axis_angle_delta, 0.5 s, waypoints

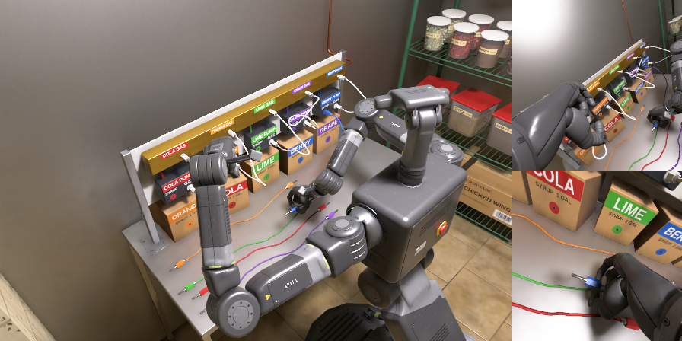R 388 36 32, 2 25 -97, 99 -13 -1, 3, tips 18 33 107, 20 58 109, 6 45 63, -10 43 56, -22 41 51. L 335 317 456, 20 -42 -88, -78 47 -41, 18, tips 17 -24 106, 17 -70 108, 6 -43 74, -10 -40 66, -22 -39 59. Base. Camera -347 760 1103, 61 -46 -64, -64 -77 -6

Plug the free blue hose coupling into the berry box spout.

right position: -1.3 -3.1 2.9; rotation: 0.43 0.51 -0.75 18.1; gripper: 0.0; thumb: 0.1 1.5 -0.8; index: 0.1 -1.6 -0.9; middle: 0.0 0.0 0.0; ring: 0.0 0.0 0.0; little: 0.0 0.0 0.0
left position: 0.0 0.0 0.0; rotation: -0.14 0.42 0.90 0.3; gripper: 1.8; thumb: -0.1 0.1 0.0; index: 0.0 0.0 0.0; middle: 0.0 0.0 -0.1; ring: 0.0 0.0 0.0; little: 0.0 0.0 0.0
base: 0.0 0.0 0.0
